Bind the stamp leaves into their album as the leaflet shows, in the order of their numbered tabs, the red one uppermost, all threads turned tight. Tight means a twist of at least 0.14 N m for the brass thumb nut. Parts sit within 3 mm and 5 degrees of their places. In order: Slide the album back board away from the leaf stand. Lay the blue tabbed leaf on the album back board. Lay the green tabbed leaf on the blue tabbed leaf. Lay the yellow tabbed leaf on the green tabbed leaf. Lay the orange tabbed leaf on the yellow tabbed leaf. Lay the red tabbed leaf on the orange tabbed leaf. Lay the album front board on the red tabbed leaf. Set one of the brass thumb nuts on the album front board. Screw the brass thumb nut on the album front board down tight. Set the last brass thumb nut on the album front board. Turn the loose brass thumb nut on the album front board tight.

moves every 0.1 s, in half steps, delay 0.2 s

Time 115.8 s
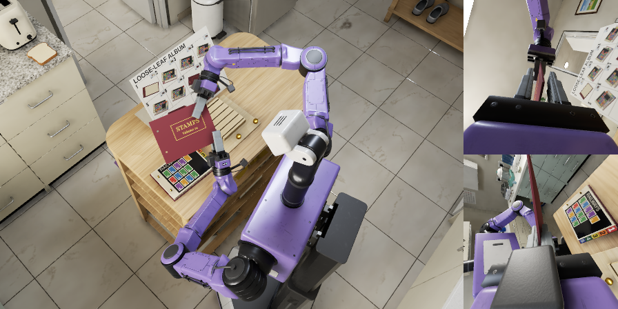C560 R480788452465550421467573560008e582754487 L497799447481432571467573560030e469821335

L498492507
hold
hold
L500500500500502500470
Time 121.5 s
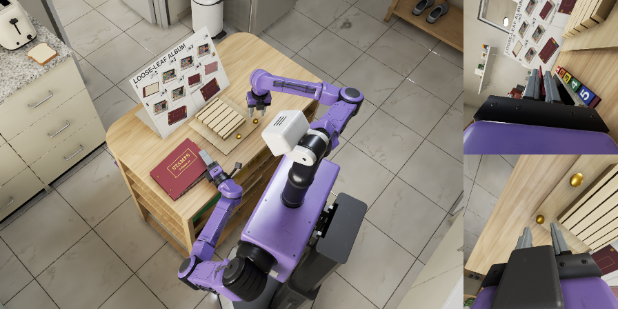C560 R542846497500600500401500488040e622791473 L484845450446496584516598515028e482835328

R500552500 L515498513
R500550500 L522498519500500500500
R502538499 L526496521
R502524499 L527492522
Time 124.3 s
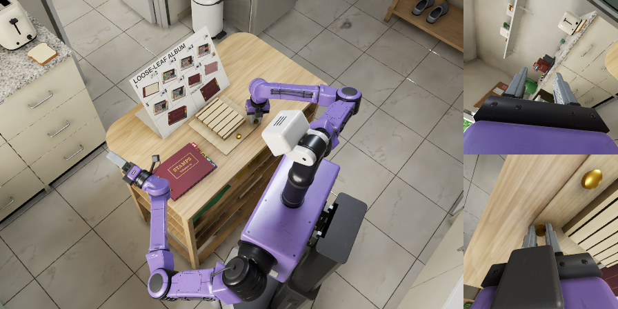C560 R542859497500600500401500488021e621791474 L401814426418484555504594534052e461818314

L413486408501484502500e490482454
L416486406501484502500e492482453
L424486407504486502500e493482455
L432488414503486500500e497486460
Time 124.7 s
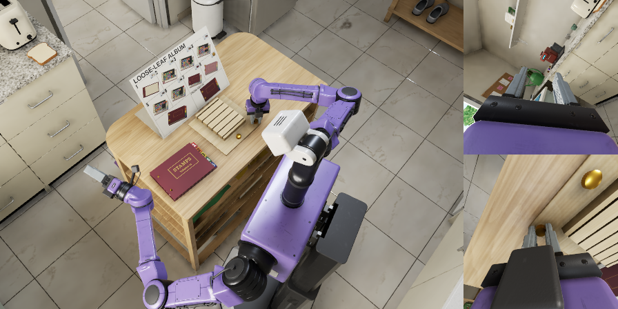C560 R542859497500600500401500488021e621791474 L385812410413482547500594535052e459815306

L447490430503490500500
L462492451501492502500
L481498475
hold
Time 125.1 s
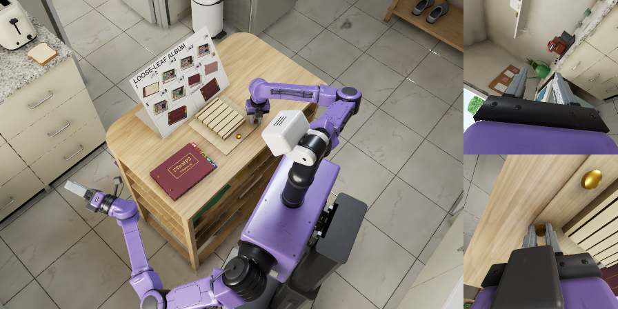C560 R542859497500600500401500488021e621791474 L373810395410481540497593537052e458812298

hold
hold
R500490500
R499480498
R491464492500494500500
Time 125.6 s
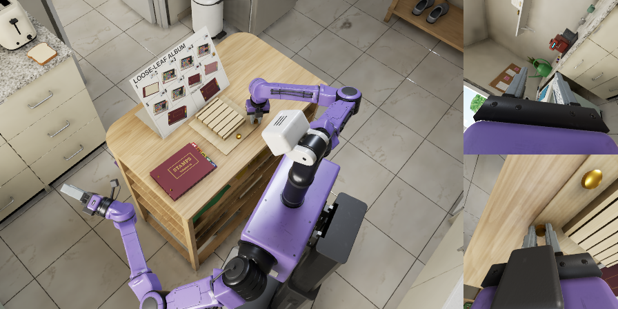C560 R542859497500600500401500488021e621791474 L371809393410480538496593537052e458812297

R479452483500484500500
R460442467502470499500
R443438455500460500500
R425442441500450500500
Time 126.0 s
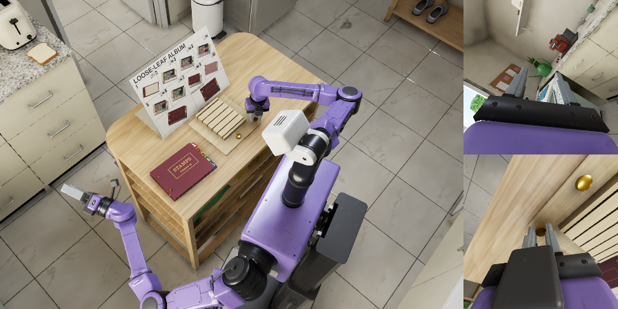C560 R540854496500600500401500484021e621790474 L371809393410480538496593537052e458812297

R413450435500444500500
R405464431500446500500
R400476431498450501500
R395490432498454501500
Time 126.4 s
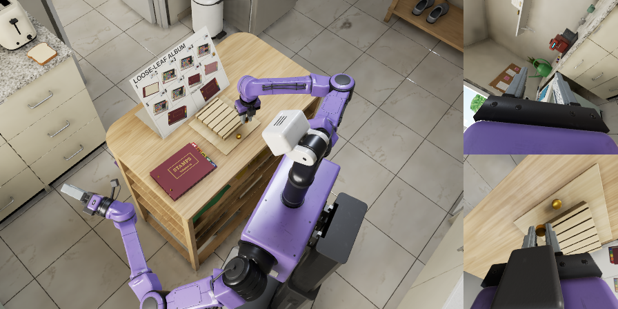C560 R528843487500600501410501456021e611780482 L371809393410480538496593537052e458812297

R392500431498458501500
R391504430498460501500e364442503
R388506429498460504500
R388506429498460504500
